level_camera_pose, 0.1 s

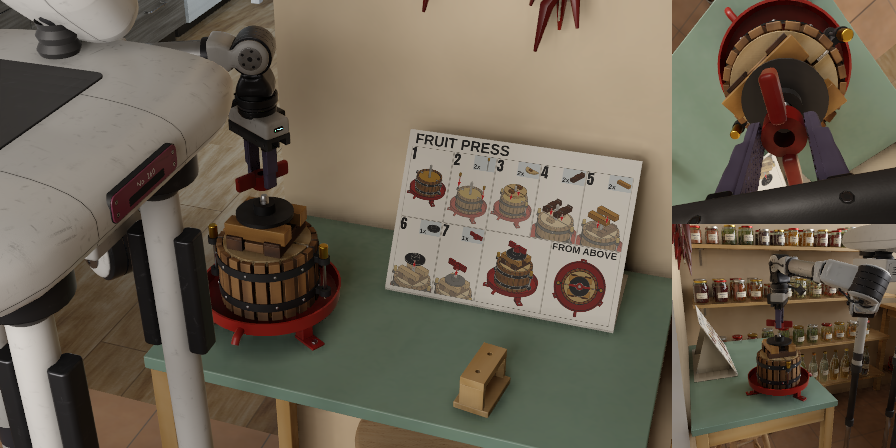R -145 829 1556, 0 100 0, -63 0 78, 36. Base. Camera 1113, -1 51 86, 100 3 0
R464707639500600500437500578036 B500500500

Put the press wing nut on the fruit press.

R464710639500600500437500578000
